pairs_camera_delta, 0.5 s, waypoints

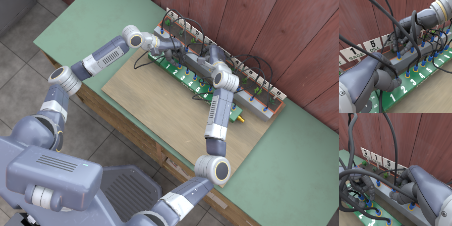R 125 -226 1359, -50 -5 87, 39 -90 17, 5, tips 15 33 125, 15 62 125, 6 44 74, -10 40 66, -21 39 62. L 41 -206 1384, 36 62 70, -82 56 -8, 5, tips 15 -32 124, 15 -61 125, 7 -44 74, -10 -40 66, -22 -39 60. Base. Camera 1363, 1 -28 -96

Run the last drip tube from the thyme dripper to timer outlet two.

R: position x=+0 y=+2 z=-1 rotation rx=+0.1 ry=+0.0 rz=+0.1 grip=+1 thumb thumb_x=+0 thumb_y=+0 thumb_z=+0 index index_x=+1 index_y=+0 index_z=+0 middle middle_x=+0 middle_y=+0 middle_z=+0 ring ring_x=+0 ring_y=+0 ring_z=-1 little little_x=+0 little_y=-1 little_z=-1 | L: position x=+0 y=+2 z=-1 grip=-1 thumb thumb_x=+0 thumb_y=+0 thumb_z=+0 index index_x=+0 index_y=+0 index_z=+0 middle middle_x=+0 middle_y=+0 middle_z=+0 ring ring_x=+0 ring_y=+0 ring_z=+0 little little_x=+0 little_y=+0 little_z=+0
